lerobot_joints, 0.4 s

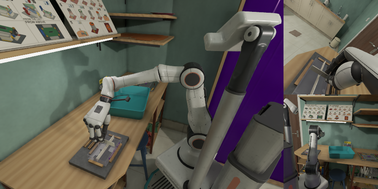R joints -39 11 99 21 84 -123, 346 444 90, -7 8 -100, -53 84 10, 0, tips 21 57 176, 34 75 178, 9 76 177, -14 61 79, -31 59 72. Torso joints 316. Base. Camera -177 585 652, 69 -52 -49, -58 -81 4
{"j1.pos": -39.5, "j2.pos": 11.4, "j3.pos": 99.3, "j4.pos": 21.4, "j5.pos": 83.8, "j6.pos": -122.8, "grip.pos": 0, "thumb_x.pos": 21.3, "thumb_y.pos": 57.1, "thumb_z.pos": 176.3, "index_x.pos": 33.7, "index_y.pos": 74.6, "index_z.pos": 178.1, "middle_x.pos": 9.0, "middle_y.pos": 75.5, "middle_z.pos": 177.0, "ring_x.pos": -14.1, "ring_y.pos": 60.9, "ring_z.pos": 79.2, "little_x.pos": -31.0, "little_y.pos": 59.1, "little_z.pos": 71.9, "t1.pos": 316.2, "forward.pos": 0.0, "left.pos": 0.0, "turn_left.pos": 0.0}

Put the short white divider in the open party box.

{"j1.pos": -39.9, "j2.pos": 11.7, "j3.pos": 99.5, "j4.pos": 21.9, "j5.pos": 83.1, "j6.pos": -122.7, "grip.pos": 0, "thumb_x.pos": 24.4, "thumb_y.pos": 81.5, "thumb_z.pos": 166.8, "index_x.pos": 31.2, "index_y.pos": 62.1, "index_z.pos": 173.3, "middle_x.pos": 8.1, "middle_y.pos": 65.8, "middle_z.pos": 172.3, "ring_x.pos": -14.3, "ring_y.pos": 61.2, "ring_z.pos": 78.6, "little_x.pos": -30.3, "little_y.pos": 58.6, "little_z.pos": 72.6, "t1.pos": 316.3, "forward.pos": 0.0, "left.pos": -0.1, "turn_left.pos": 0.0}
